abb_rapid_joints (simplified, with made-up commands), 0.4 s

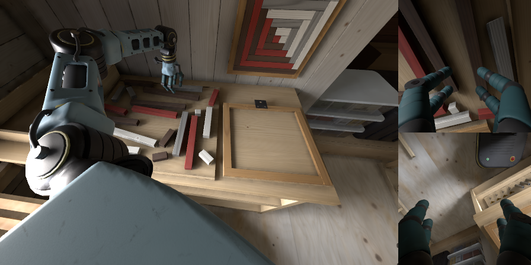R joints 117 98 -98 135 101 -105 -51, 310 -350 210, 0 0 -100, 0 100 0, 112, tips 19 -66 131, 19 66 131, -19 66 131, -19 -66 131. L joints 109 65 -124 67 -76 78 7, 503 512 103, -1 -1 -100, 99 16 -1, 39, tips 19 28 131, 19 -27 131, -19 -28 131, -19 28 131. Torso joints 604. Base. Head 38 55. Camera 109 45 553, 45 35 -82, 61 -79 0
T_ROB_R: MoveAbsJ [117.0,98.0,-98.2,135.0,100.7,-105.5,-51.3], v10, fine, tool0;
T_ROB_R: g_MoveTo 111.7;
T_ROB_R: Set_thumb [18.6,-65.9,131.1];
T_ROB_R: Set_index [18.6,65.8,131.2];
T_ROB_R: Set_middle [-18.6,65.7,131.2];
T_ROB_R: Set_ring [-18.6,-65.7,131.2];
T_ROB_L: MoveAbsJ [108.6,65.0,-123.6,66.5,-75.6,78.3,6.7], v10, fine, tool0;
T_ROB_L: g_MoveTo 39.1;
T_ROB_L: Set_thumb [18.6,27.8,130.8];
T_ROB_L: Set_index [18.6,-27.4,131.0];
T_ROB_L: Set_middle [-18.6,-28.1,131.2];
T_ROB_L: Set_ring [-18.6,27.5,131.0];
Set_torso [603.5];
Set_base [0.0,0.0,0.0];
Set_head [37.9,55.1];

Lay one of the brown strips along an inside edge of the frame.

T_ROB_R: Set_thumb [18.6,-65.8,131.2];
T_ROB_R: Set_index [18.6,65.7,131.2];
T_ROB_L: MoveAbsJ [101.0,59.9,-122.6,50.3,-70.3,76.1,10.5], v200, fine, tool0;
T_ROB_L: Set_thumb [18.6,28.0,130.8];
T_ROB_L: Set_index [18.6,-27.6,130.6];
T_ROB_L: Set_middle [-18.6,-28.1,130.6];
T_ROB_L: Set_ring [-18.6,27.6,130.7];
Set_head [37.8,55.0];
